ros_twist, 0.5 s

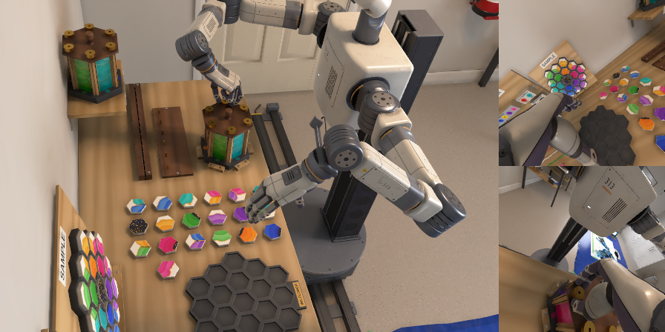R 438 -25 166, -1 1 -100, -97 25 1, 24, tips 15 27 124, 24 66 125, 6 65 126, -10 40 66, -21 39 60. L 429 499 308, 0 0 -100, -100 0 0, 96, tips 15 12 123, 21 -106 124, 4 -106 125, -13 -107 122, -28 -104 102. Base. Camera 723 1140 1197, -22 -64 -74, -97 21 11

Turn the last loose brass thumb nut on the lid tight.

right_twist: {linear: {x: 0.000, y: 0.000, z: -0.003}, angular: {x: 0.00, y: -0.01, z: -1.36}}
right_gripper: {position: 0.005}
right_thumb: {thumb_x: 0.000, thumb_y: 0.014, thumb_z: -0.003}
right_index: {index_x: -0.002, index_y: -0.006, index_z: -0.002}
right_middle: {middle_x: 0.000, middle_y: -0.007, middle_z: -0.004}
right_ring: {ring_x: 0.000, ring_y: 0.001, ring_z: -0.005}
right_little: {little_x: 0.000, little_y: 0.001, little_z: -0.004}
left_twist: {linear: {x: 0.000, y: 0.000, z: 0.000}, angular: {x: 0.00, y: 0.00, z: 0.00}}
left_gripper: {position: 0.096}
left_thumb: {thumb_x: 0.000, thumb_y: 0.000, thumb_z: 0.000}
left_index: {index_x: 0.000, index_y: 0.000, index_z: 0.000}
left_middle: {middle_x: 0.000, middle_y: 0.000, middle_z: 0.000}
left_ring: {ring_x: 0.000, ring_y: 0.000, ring_z: 0.000}
left_little: {little_x: 0.000, little_y: 0.000, little_z: 0.000}
cmd_vel: {linear: {x: 0.000, y: 0.000}, angular: {z: 0.000}}
